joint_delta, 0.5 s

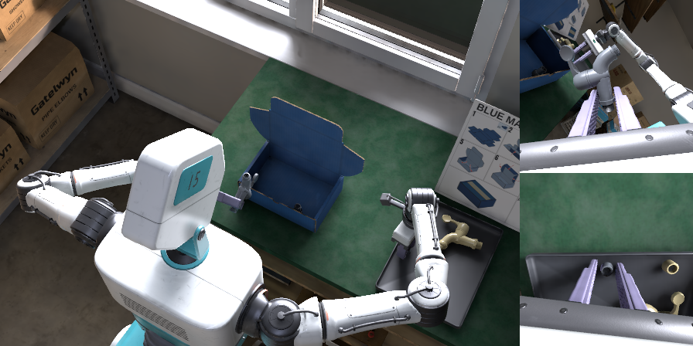R joints 91 54 -107 83 93 -75 -53, 510 -364 759, 0 0 -100, 99 -15 0, 35. L joints 10 62 -37 121 148 -41 -33, 341 58 902, 9 -100 -3, -43 -7 90, 28. Torso joints 276. Base. Camera -399 -509 2549, 44 29 -85, 50 -86 -3

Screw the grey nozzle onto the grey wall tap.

R501500500500500499500465 L500500500500500500499472 B500500500
